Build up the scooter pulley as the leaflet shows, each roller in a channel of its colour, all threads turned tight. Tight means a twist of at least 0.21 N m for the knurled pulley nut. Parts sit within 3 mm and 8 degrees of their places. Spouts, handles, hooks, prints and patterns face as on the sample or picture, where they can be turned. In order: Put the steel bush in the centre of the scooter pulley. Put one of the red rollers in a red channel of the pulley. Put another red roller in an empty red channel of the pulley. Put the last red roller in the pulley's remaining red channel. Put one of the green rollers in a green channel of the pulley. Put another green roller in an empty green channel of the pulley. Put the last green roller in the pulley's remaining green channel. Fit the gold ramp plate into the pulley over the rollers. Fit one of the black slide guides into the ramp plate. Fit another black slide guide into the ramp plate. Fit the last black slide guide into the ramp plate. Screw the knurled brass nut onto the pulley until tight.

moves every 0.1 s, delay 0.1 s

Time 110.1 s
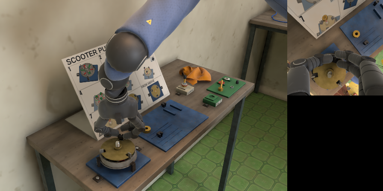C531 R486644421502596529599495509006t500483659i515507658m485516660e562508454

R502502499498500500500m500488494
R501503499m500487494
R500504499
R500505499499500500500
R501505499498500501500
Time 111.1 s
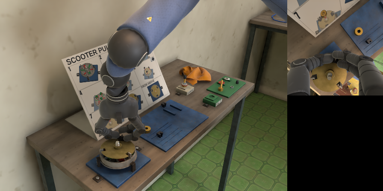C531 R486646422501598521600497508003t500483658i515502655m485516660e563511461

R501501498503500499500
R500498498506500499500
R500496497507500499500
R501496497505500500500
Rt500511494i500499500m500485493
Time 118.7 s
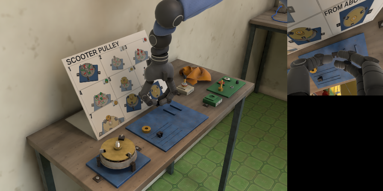C531 R517648473501600500594499534006t500483659i515516661m485508659e610526514

R486493476500518500500
R486493476500517500500
R485493476500517501500e481501490
R485494476500518501500e481501489
R485494476500518500500
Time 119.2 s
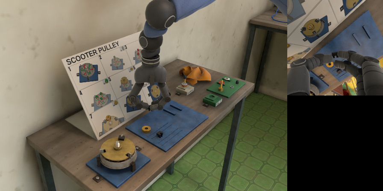C531 R509645460501600500600499500006t500483659i515516661m485508659e599526508

R486495476500517500500
R486495476500517500500e482495485
R486495476500517500500e483487480
R486494476500517500500e483492482
R486494476500518501500e483500487
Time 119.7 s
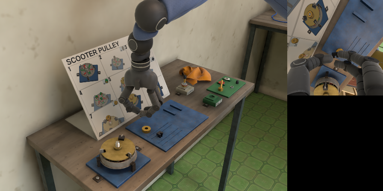C531 R501642448501600499595498468006t500483659i515516661m485508659e589522499

R485495477500518501500
R485495476499517500500
R486495476499517500500
R486495476500517500500e482503486
R486495476500518500500e483495480
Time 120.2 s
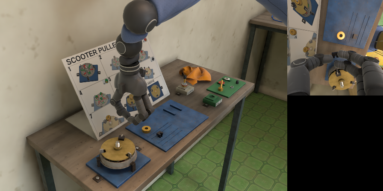C531 R492640435501600498579498438006t500483659i515516661m485508659e579524492

R485495476500518500500e484491477
R486496476500517500500e484496480
R486496477500517501500
R485497476500518501500
R486497477500518500500
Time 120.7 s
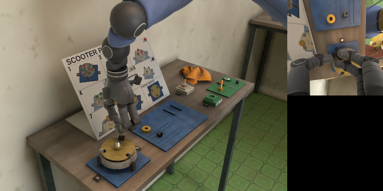C531 R484638423501600498554498416006t500483659i515516661m485508659e570522482

R486497475500517500500e483499478
R486498476500517500500e485491473
R486498476500517500500e485497477
R487500478500516501500
R488501481500514501500
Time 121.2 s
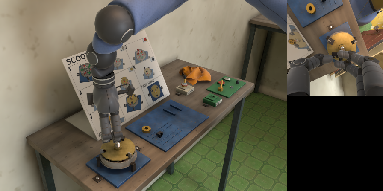C531 R476638411502600498523498403006t500483659i515516661m485508659e562521471

R491503486500510500500
R495505490500507500500
R498503494
hold
hold
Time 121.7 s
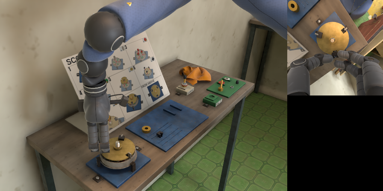C531 R472640406501600498509498400006t500483659i515516661m485508659e558524468

hold
R501501499
R501503499
R501504499500500499500
R501504499
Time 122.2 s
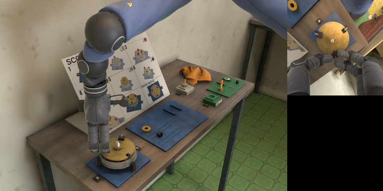C531 R473640406501600498509498400006t500483659i515516661m485508659e558525469

R500504498
R499504498
R499504499
R500503499
hold
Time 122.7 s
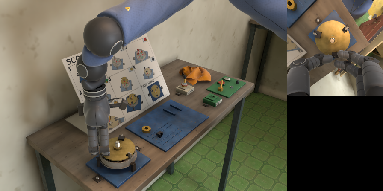C531 R472643406502600498509498400006t500483659i515516661m485508659e557527469

hold
R500501499i500494497m500499500
R500503500501501499500t500507496i500492495m500496498
R500503499501501498500t500511494i500489494m500493497
R500502497501500498500i500488494m500494497
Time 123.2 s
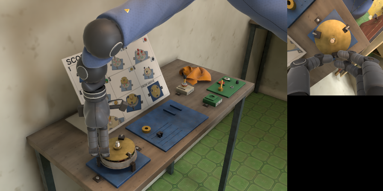C531 R472644406503600498508498400005t500483659i515516660m485506658e556527468

R500503498
R500503499
R500504498500500499500
R500505498501500498500
R500506498501500498500
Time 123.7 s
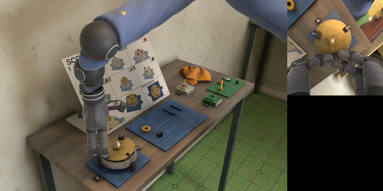C531 R472645406506600499508498400002t500484659i515517661m485501656e554528466

R500505497501500498500
R500506498501500498500e494499489
Re497494488
R501501498500499501500e502492495
R501498498499499503500e506492502
